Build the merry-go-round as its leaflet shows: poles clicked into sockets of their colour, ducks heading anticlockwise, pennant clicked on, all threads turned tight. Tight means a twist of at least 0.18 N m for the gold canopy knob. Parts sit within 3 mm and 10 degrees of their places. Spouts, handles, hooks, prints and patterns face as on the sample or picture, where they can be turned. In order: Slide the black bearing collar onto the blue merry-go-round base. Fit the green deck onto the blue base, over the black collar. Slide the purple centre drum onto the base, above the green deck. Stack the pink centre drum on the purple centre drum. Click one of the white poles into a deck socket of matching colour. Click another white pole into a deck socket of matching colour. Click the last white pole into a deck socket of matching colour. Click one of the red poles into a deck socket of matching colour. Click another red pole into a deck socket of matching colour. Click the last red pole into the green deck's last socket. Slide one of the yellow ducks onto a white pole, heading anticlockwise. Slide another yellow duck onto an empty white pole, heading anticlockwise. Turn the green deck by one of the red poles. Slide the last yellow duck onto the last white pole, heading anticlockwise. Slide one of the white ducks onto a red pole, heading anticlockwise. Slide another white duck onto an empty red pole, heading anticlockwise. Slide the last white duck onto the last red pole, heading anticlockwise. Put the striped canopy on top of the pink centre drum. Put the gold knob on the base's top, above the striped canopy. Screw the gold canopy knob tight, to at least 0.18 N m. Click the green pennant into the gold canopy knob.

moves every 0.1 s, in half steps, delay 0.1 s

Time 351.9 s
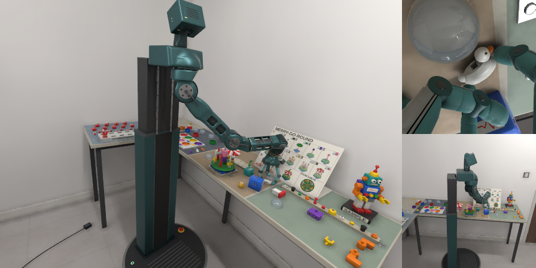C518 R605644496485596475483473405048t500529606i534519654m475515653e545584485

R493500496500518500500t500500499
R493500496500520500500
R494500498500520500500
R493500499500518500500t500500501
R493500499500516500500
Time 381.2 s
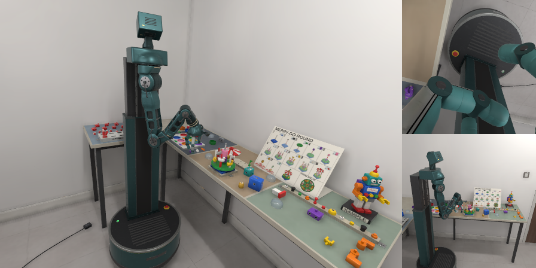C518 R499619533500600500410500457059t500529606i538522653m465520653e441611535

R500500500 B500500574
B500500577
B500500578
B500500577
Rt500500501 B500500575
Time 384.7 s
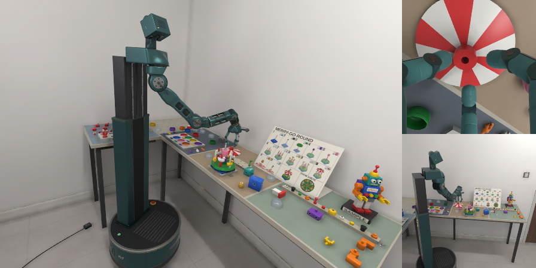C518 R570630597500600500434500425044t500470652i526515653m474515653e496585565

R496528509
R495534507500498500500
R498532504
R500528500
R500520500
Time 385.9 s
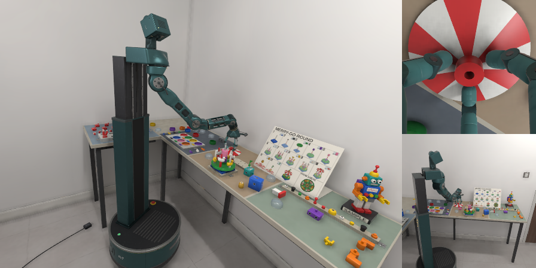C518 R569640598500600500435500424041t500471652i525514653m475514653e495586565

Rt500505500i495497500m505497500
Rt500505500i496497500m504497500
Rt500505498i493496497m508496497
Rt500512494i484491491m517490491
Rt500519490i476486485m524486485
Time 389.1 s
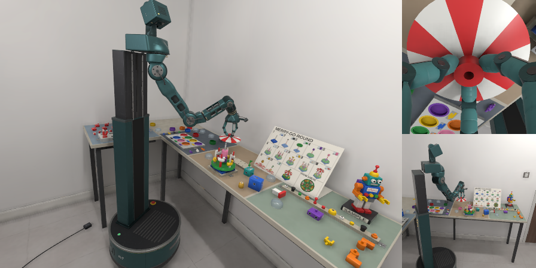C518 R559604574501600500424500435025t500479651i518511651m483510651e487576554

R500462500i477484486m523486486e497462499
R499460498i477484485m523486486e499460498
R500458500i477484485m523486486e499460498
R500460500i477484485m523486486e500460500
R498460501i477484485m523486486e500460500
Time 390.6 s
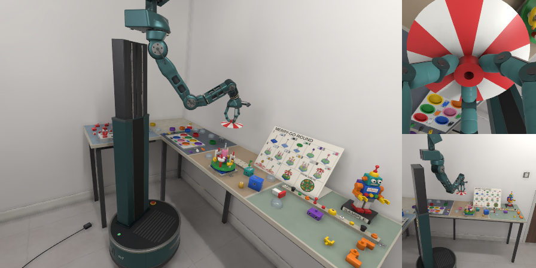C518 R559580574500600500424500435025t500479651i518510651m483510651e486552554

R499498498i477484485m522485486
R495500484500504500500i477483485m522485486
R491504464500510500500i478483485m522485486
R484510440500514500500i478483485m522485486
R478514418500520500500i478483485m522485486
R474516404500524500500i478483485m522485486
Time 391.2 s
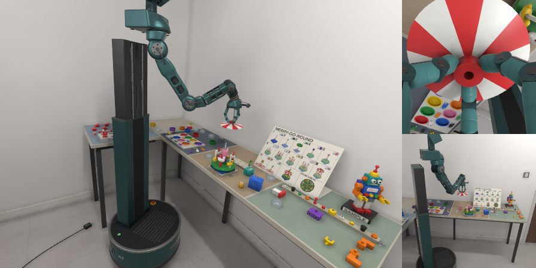C518 R556582565501600500419500442025t500479651i518510651m483510651e482555549

R473518398500524500500i478483485m522485486
R472520396500524500500i478483485m522485486
R473518398500526500500i478483485m522485486
R474518404498524501500t500520490i478483485m522485486
R476518412498522501500i478483485m522485486
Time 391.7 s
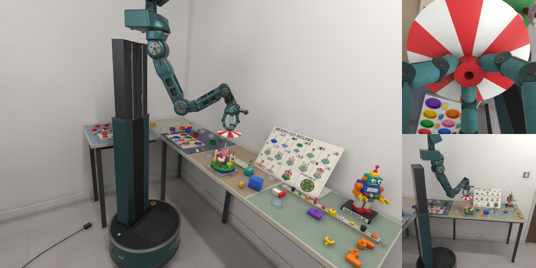C518 R550586540501600501408501461025t500479651i518510651m483510651e475559541

R481516432498516501500i478483485m522485486
R486514452500512500500i478483485m522485486
R494508474i478483485m522485486
R498502492498502501500i478483485m522485486
Ri478483485m522485486
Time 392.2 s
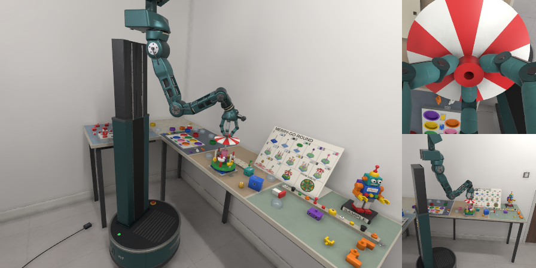C518 R545590523501600501404501474025t500479651i518510651m483510651e471560536

Ri478483485m522485486
Ri478483485m522485486
Ri478482485m522485486
R500504500500498500500i478482485m522485486
R499516503501496502500i478482485m522485486
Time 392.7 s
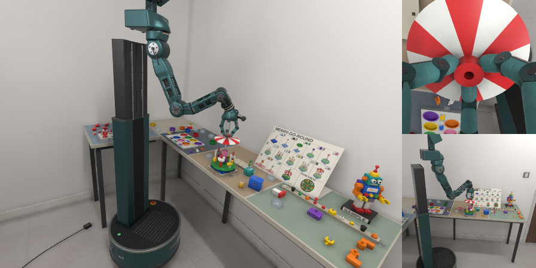C518 R545590523500600500404500474025t500479651i518510651m483510651e471560536

R498526504499494503500i478482485m522485486
R498524501i478482485m522485486
R498522501i478482485m522485486
R498526501i478482485m522485486
R500532500i478482485m521485487
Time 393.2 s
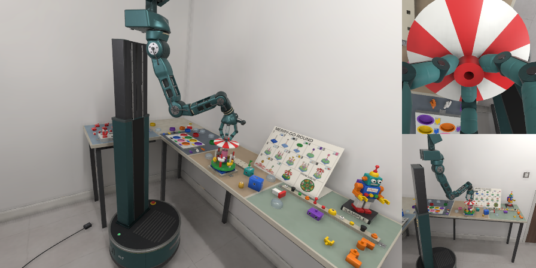C518 R545597524499600499404499471025t500479651i518510651m483510651e469561537

R500540500i478482485m521485487
R500540500i478482485m521485487
R500532500i478482485m521485487
R500520500i478482485m521485487
R500508500i478482485m521485487
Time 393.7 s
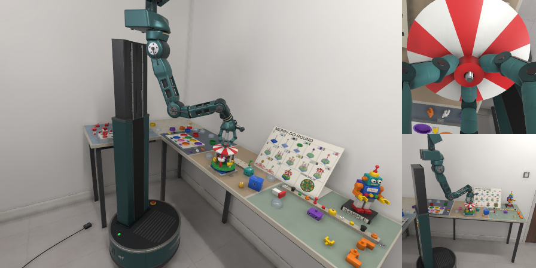C518 R545606524499600499404499471025t500479651i518510651m483510651e467562538

Ri478482485m521485487
Ri478482485m521485487
Ri478482485m521485487
Ri478482485m521485487
Ri478482485m521485487
Ri478482485m521485487
R502498499i478482485m521485487
Ri478482485m521485487
Ri478482485m521485487
Ri478482485m521485487
Rt500517492i481485488m518487490
R500502500t500507497i492493496m508494496
Rt500499500i500500501m499500500
Rt500499500i501501500
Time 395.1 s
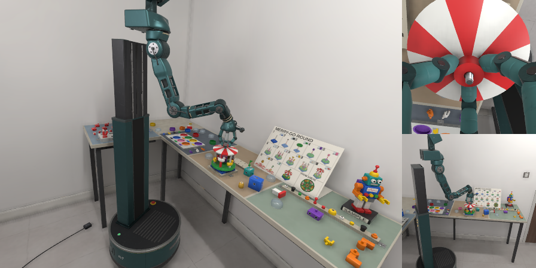C518 R545606524499600499404499471025t500479651i518511651m482510652e467562538

Rt500499500i501501500m499501500
R501502502t500498499i502501499m499501499
Rt500496500i503502500m497502500
R500500500i503502500m497502500
Ri503502500m496502500
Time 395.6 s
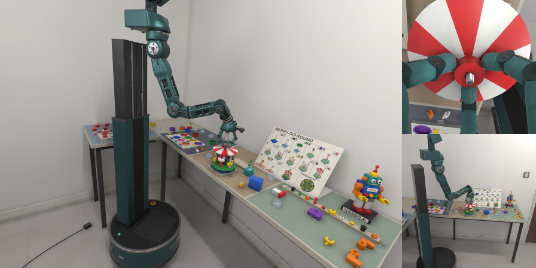C518 R545607524499600499404499471033t500474651i522513652m479512652e467562538

Rm497502500
Rt500498501m498501501
Ri501501501m498501501
R500484500
R500464500t500499500
R499450494500498500500
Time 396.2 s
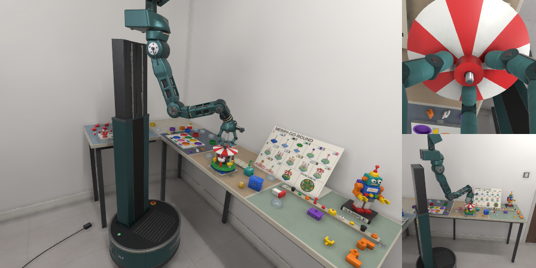C518 R545605524499600499404499471041t500471652i525514652m475514652e467562538

R495450487500492500500
R492466470500482500500
R489488453500472500500
R484506445501466502500
R482512441501462502500
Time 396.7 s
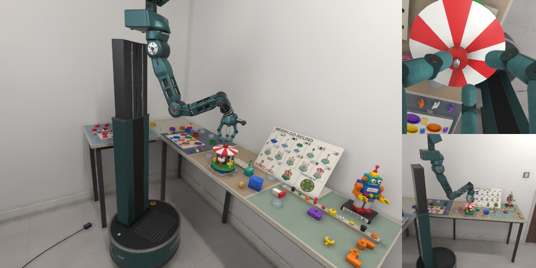C518 R543596516500600499410499456041t500471652i525514653m475514652e470560532

R486512452500468500500
R488510468500478500500
R493506483500488500500
hold
hold
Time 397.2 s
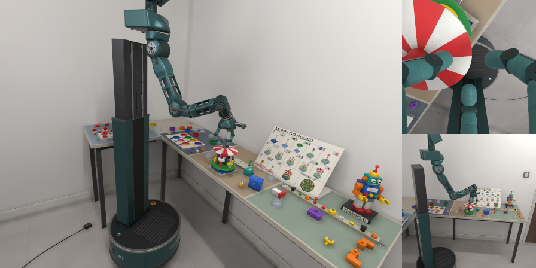C518 R540598507500600500422500438041t500471652i525514653m475514652e471558528

R500500500
B505500501
B517500501
B531500500
B543500500
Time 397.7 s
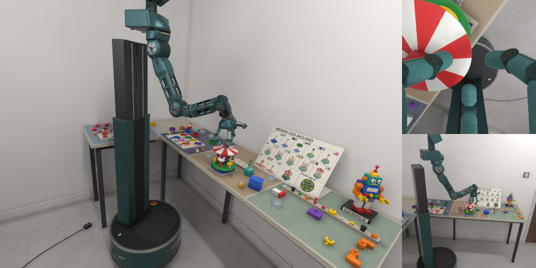C518 R542598506500600499422500437041t500471652i525514653m475514652e474558526

B552500500
B558500500
B561500499
B560500500
B556500500
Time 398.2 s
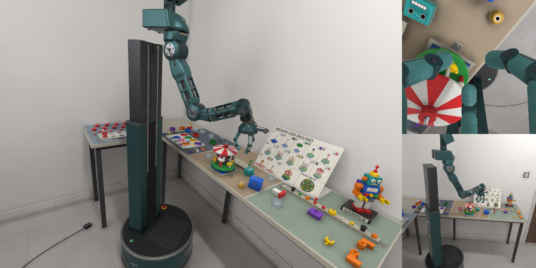C518 R572599493500600499422499438041t500471652i525514653m475514652e506558512

B549500500
B539500500
B526500500
B513500500
hold
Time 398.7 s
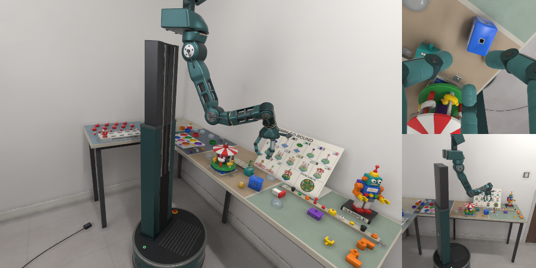C518 R592599484499600500422499438041t500471652i525514653m475514652e522558505

hold
hold
hold
hold
hold
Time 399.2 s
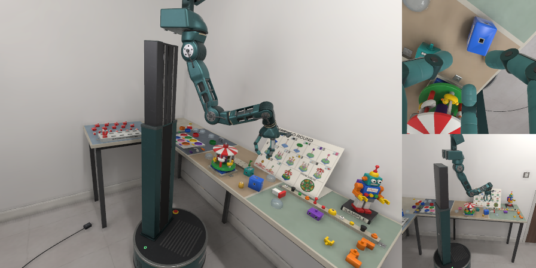C518 R591598484500600499422499438041t500471652i525514653m475514652e522558505

hold
hold
hold
R485514497500494500500
R469534495500486500500
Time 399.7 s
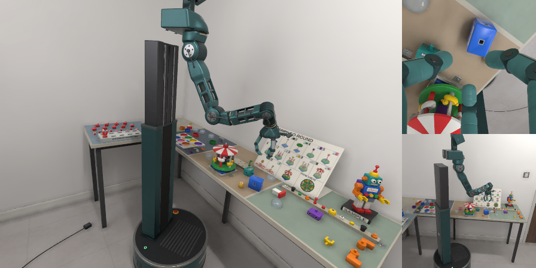C518 R591598484500600499422499438041t500471652i525514653m475514652e522558505

R448552491500480500500
R433566488502474499500
R424576489502472499500
R425582490500474500500
R434586490500478500500
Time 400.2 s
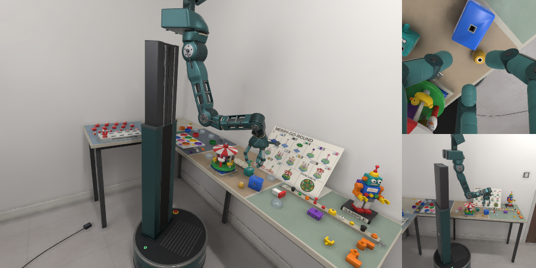C518 R577613482500600500436500423041t500471652i525514653m475514652e512563507

R447584489500482500500
R471568489500488500500
R490550490
R498526492
hold
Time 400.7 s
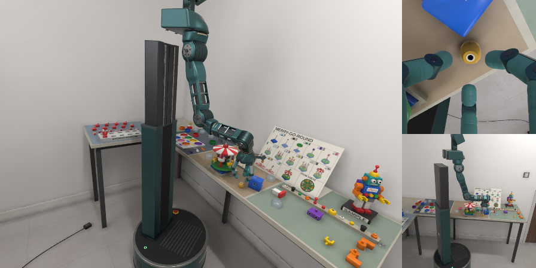C518 R565633479501600501447501415041t500471652i525514653m475514652e507564507

hold
hold
R502516503498502501500
R502530503498506501500
R501534502
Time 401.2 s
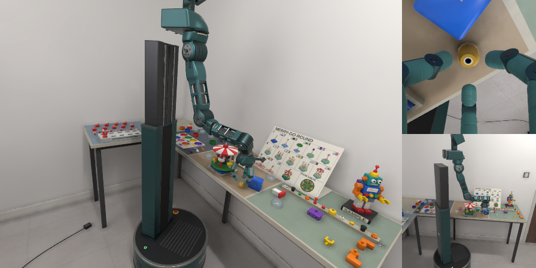C518 R565637479500600500446500416041t500471652i525514653m475514652e508564507

R500534500
R500528500
R500520500
R500512500
hold
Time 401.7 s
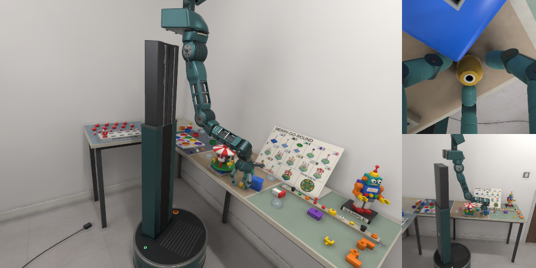C518 R565644479500600500445500417041t500471652i525514653m475514652e509563506

hold
hold
Rt500505500i495497500m504497500
R500502500t500510500
Rt500505500i495497500m504497500
Rt500505500i495497500m505497500
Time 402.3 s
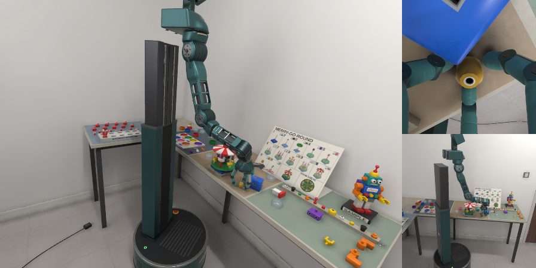C518 R565644479500600500445500417032t500477652i521512653m478513653e509563505

hold
Rt500504499i495497498m504498498
Rt500508496i490494494m509495495
R500498500t500513494i484491491m515491492
R500480500m515491492
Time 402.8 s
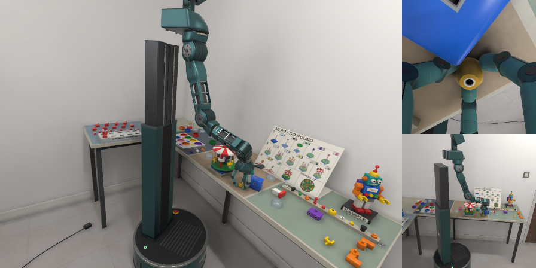C518 R565644479500600500445500417025t500480652i518510652m481511652e509563506

R498456501
R499432503500496500500
R505418504501494502500
R527412503501492502500
R554412501500492500500
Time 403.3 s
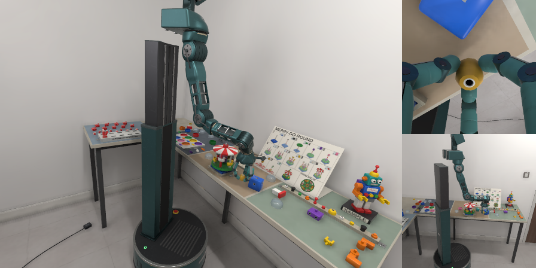C518 R566628480500600500447500415024t500480652i518510652m482510652e508564507

R577418497500490500500
R589426494501490502500
R593428492501492502500
R589428494502492499500
R581432497502492499500
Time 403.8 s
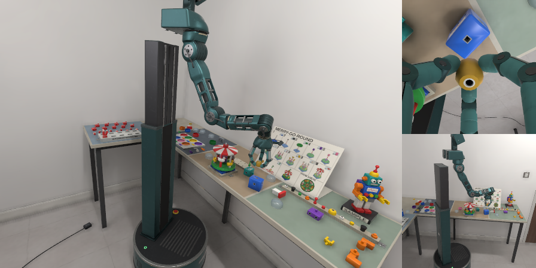C518 R588607478499600500455499411024t500480652i518510652m482510652e528554498

R574438496500492500500
R555450496499494498500
R536466498499496498500
R518484499
hold
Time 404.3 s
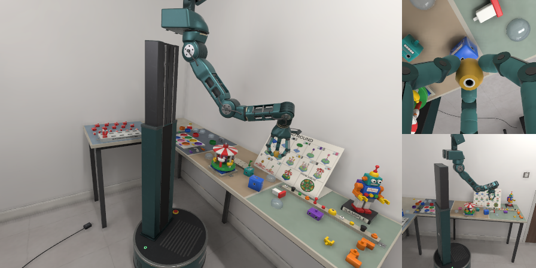C518 R603594478500600500460500408024t500480652i518510652m482510652e539545495

hold
hold
R500500500
B497500500
B489500500
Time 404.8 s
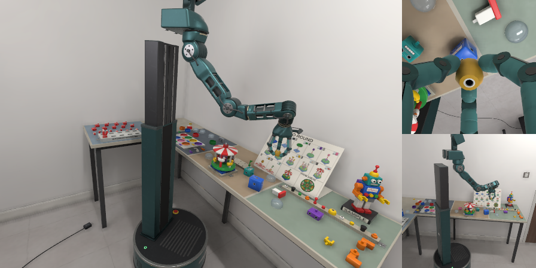C518 R604594478500600500460500408024t500480652i518510652m482510652e540544494

B477500500
B464500500
B454500500
B446500500
B440500500
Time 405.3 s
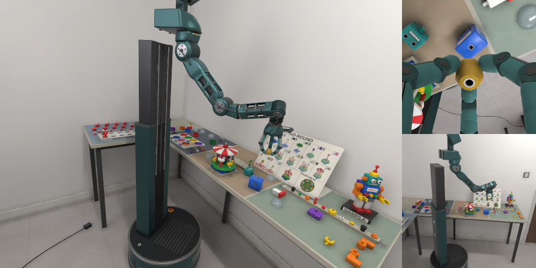C518 R588594484500600500460500408024t500480652i518510652m482510652e521544503

B437500500
B436500500
B438500500
B443500500
B450500500
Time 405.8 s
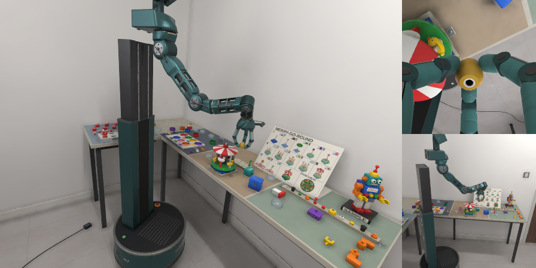C518 R559594497500600500460500408024t500480652i518510652m482510652e496544514

B458500500
B469500500
B481500500
R505504497501500502500
hold
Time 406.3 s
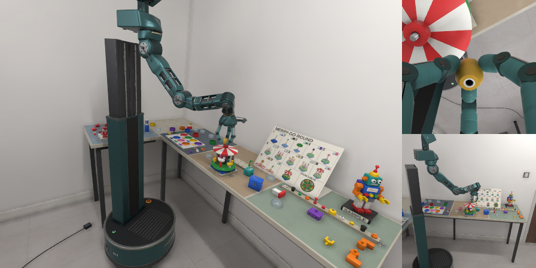C518 R540593506501600499460500408024t500480652i518510652m482510652e477544522

hold
hold
R498498501
hold
hold
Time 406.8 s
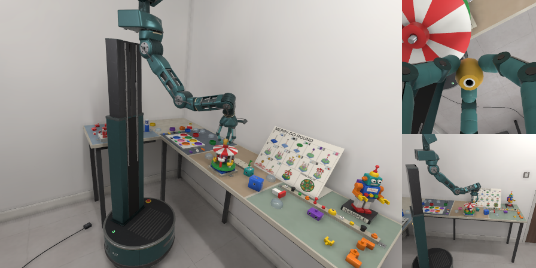C518 R541594505500600500460500408024t500480652i518510652m482510652e477544522

hold
hold
R507500519500496500500
R511498542500490500500t500512494m513492493
R514498564500484500500
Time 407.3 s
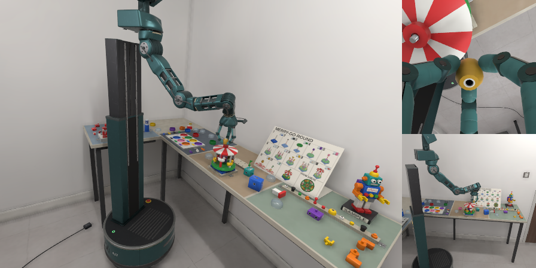C518 R542594508500600500462500408024t500480652i518510652m482510652e478544524

R517500573500482500500
R516504563500486500500
R513508543502490499500
R507506519
R501502506
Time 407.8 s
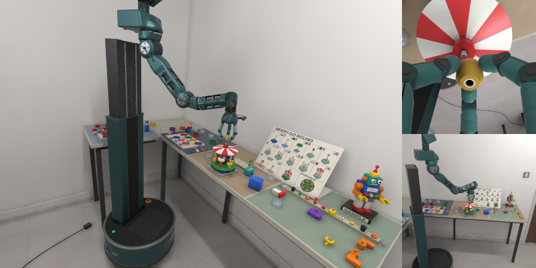C518 R545594523500600500473500404024t500480651i518510652m482511652e480545530

hold
hold
R500504500500484500500
R498508501500470500500
R498510501500470500500
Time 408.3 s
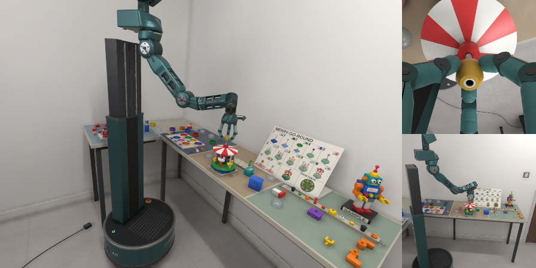C518 R545595524500600500478500402024t500480651i518510652m482511652e480544530

R498512501500478500500
R500510500498484501500
R498510501498490501500
R500512500
R500516500
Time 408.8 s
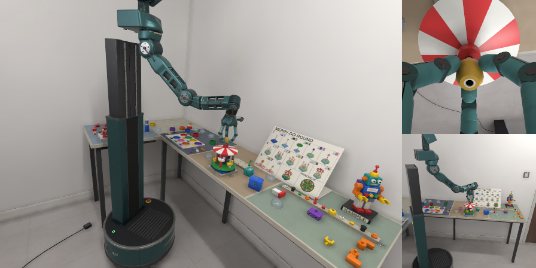C518 R545598524500600500498500400024t500480651i518510652m482511652e483542530

R500514500
R500510500
hold
hold
hold
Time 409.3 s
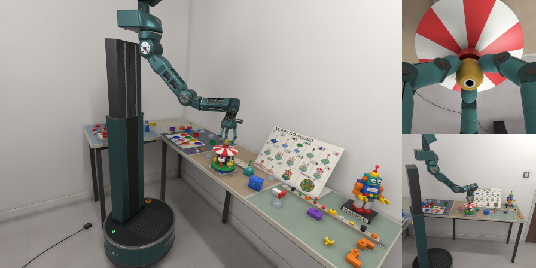C518 R545601524500600500498500400024t500480651i518510652m482511652e483542530

R500498500500518500500
R500498500500538500500
R500498500500558500500
R500498500500574500500
R500498500499582498500
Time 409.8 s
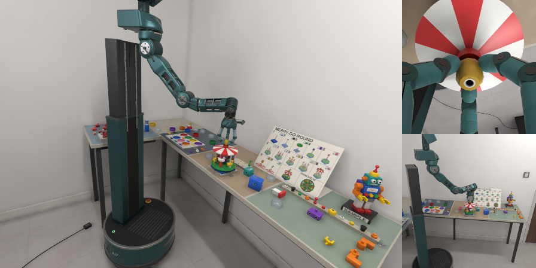C518 R545601524499600500465500406024t500480651i518510652m482511652e477548532

R498498501499584498500
R498498501500584500500
R498498501500582500500
R498498501500582500500
R498498501500582500500
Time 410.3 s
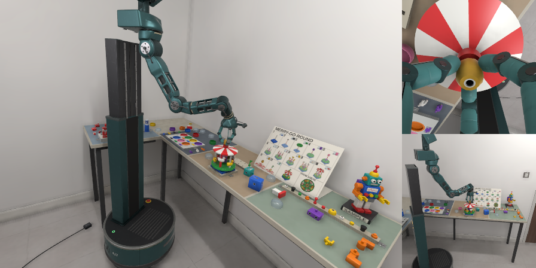C518 R545601524500600500409500458024t500480651i518510652m482511652e467556538

R499496503500574500500
R499496503500562500500
R501496502500538500500
hold
hold
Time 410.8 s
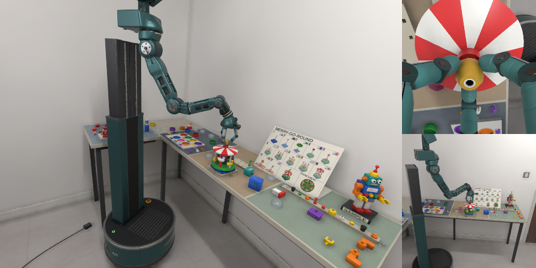C518 R545601524500600500400500509024t500480651i518510652m482511652e465557542

R498498501
Rt500509496i489493495m511494495
R498498501500498500500t500503499i496498499m504498499
R498498501500494500500t500499500i501500500m499500500
R498498501500494500500t500499500m499501500
R501498502500494500500t500498499i501501499m498501499
